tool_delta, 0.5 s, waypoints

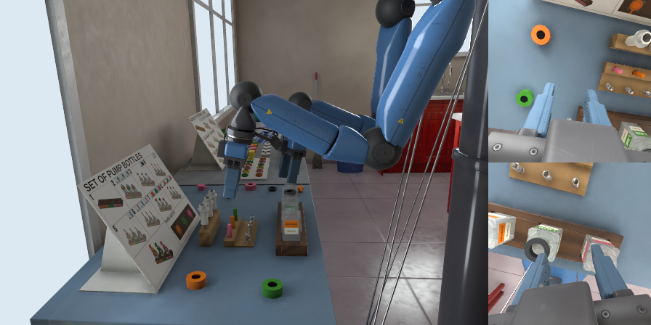R 119 341 1094, -19 98 -6, -30 0 95, 56. L -44 290 846, -21 98 3, 11 0 99, 40. Base. Camera 499, -1 26 97, 100 5 0

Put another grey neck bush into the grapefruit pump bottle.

R445687531491500546499 L500501500 B500500500
